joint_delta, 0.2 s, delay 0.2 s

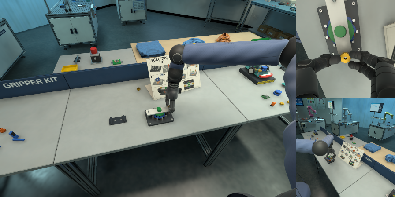R joints 89 50 -102 109 -78 -5 162, 705 -297 79, 0 1 -100, 97 -24 0, 19, tips 0 -23 159, 15 18 161, -15 18 161. Torso joints 796. Base. Head -13 44. Camera 137 -25 756, 70 -16 -70, -23 -97 0

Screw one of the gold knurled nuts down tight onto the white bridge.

R519501476507515504399504t500497500i500503500m500503500 T498 B500500500
